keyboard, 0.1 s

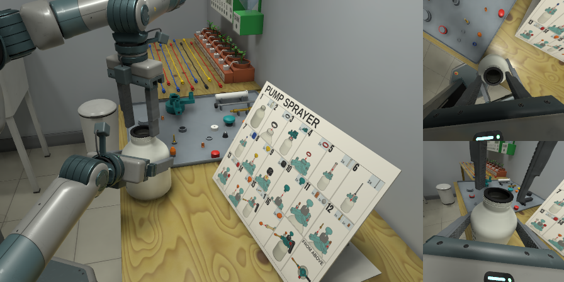R -168 500 755, 27 42 87, 96 0 -29, 117. L -170 405 751, 0 100 0, 83 0 -56, 70. Base. Camera 593, 0 51 86, 100 0 0

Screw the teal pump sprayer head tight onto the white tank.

R> x10 L> d1 r2 w20
